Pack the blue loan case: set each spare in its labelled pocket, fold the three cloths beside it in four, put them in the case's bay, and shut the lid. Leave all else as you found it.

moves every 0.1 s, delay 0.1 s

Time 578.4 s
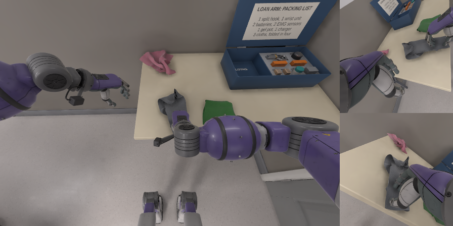C559 R508628308500600508499492600022t515529624i521566625m504565625r488565622e584576278 L452602324500600500430500429041t515481624i521425626m504425625r488425622e382542256 E500560

Rt500504500i500496500m500496500r500494500
Rt500504500i500496500m500496500r500494500
Ri500496500m500496500r500494499
R501503501t500504500i500496500m500496500r500494499
Rt500504500i500496500m500496500r500494500
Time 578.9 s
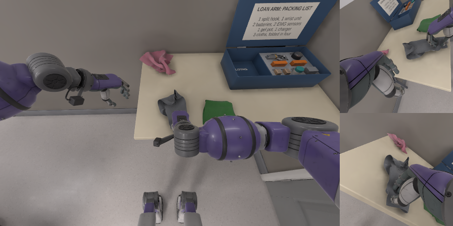C559 R508628308500600508499492600013t514533624i521562625m504560625r488557621e584576278 L452602325500600500430500429041t515481624i521425626m504425625r488425622e382542256 E500560

R501503500i500495500m500496500
Rt501504500i500495500m500496500r500495500
Rt501504500i500495500m500496500r500494500
Rt501505500i500494500m500496500
R501504500t500505500i499493499m500495500
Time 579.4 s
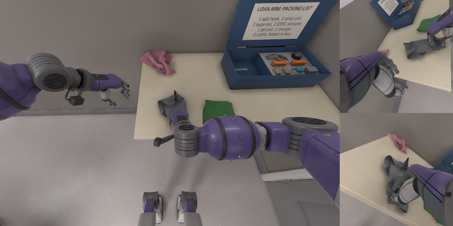C559 R508628308500600508499492600003t515537625i522557626m504554625r488548622e584576278 L452602325500600500430500429041t515481624i521425626m504425625r488425622e382542256 E500560

Rt500506500i499492499m500495500
Rt501503499i500491498m500495500
R501503500t501502499i500492498m500495500
Rt501510497m500497498
Rt502518494i498491496m500496497
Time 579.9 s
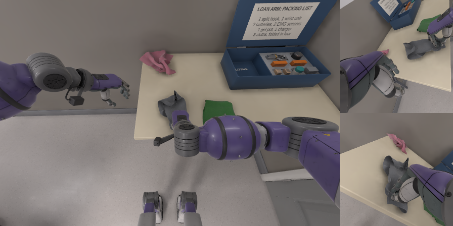C559 R508628308500600508499492600000t514536625i522552626m504550626r488547622e584576278 L452602324500600500430500429041t515481624i521425626m504425625r488425622e382542256 E500560

Rt502524492i498488495m501495497
Rm501494497
R501504500
hold
R501503500
hold
hold
hold
R501504500
hold
R501503500
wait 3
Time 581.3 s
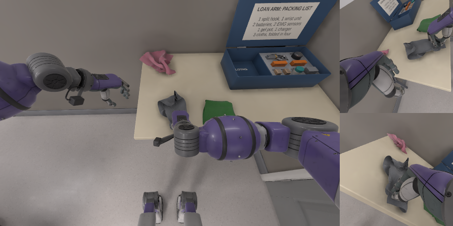C559 R508628308500600508499492600000t514540625i521553626m504552626r488547622e584576278 L452602325500600500430500429041t515481624i521425626m504425625r488425622e382542256 E500560

R501504500
hold
hold
R501503500
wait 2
R502497501
R503493501
R505487502
R506482502
R508480503
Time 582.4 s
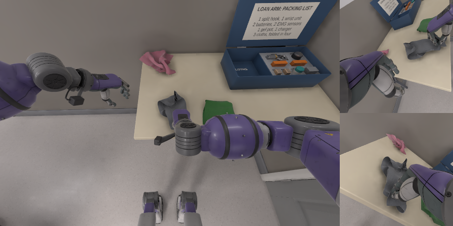C559 R510624308500600508499492600000t515541625i521553626m504552626r488547622e586574278 L452602324500600500430500429041t515481624i521425626m504425625r488425622e382542256 E500560

R510479504501499500500
R511480504e512486503
R513480505501498500500e514484502
R515482505501498499500e516485500
R516483505501498500500e517485497
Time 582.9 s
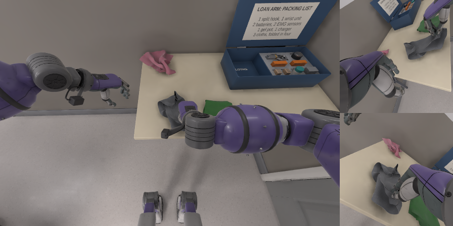C559 R515613311500600510497490599000t515541625i521553626m504552626r488547622e593567279 L452602324500600500430500429041t515481624i521425626m504425625r488425622e382542256 E500560

R517483505501498500500
R519483506502498500500
R521485506
R522486506501498500500
R521487506501498500500
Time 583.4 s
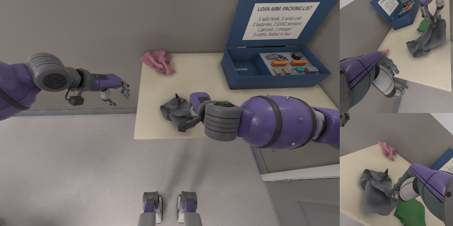C559 R525604314499599512493488599000t515541625i521553626m504552626r488547622e604558274 L452602324500600500430500429041t515481624i521425626m504425625r488425622e382542256 E500560

R521489506501498500500
R518492505
R514495504
R507497502
hold
